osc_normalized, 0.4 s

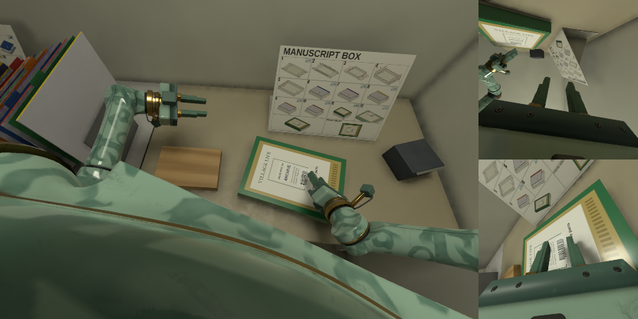R 400 -99 888, 74 41 -54, 9 -84 -53, 32. L 426 297 1002, 52 -80 -30, 85 48 22, 32. Base. Camera 89 26 1478, 41 18 -89, 41 -91 0

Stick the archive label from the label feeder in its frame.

[0.006, -0.018, 0.207, -0.041, 0.061, -0.001, 0.41, 0.000, 0.000, 0.000, 0.000, 0.000, 0.000, 0.41, 0.000, 0.000, 0.000]
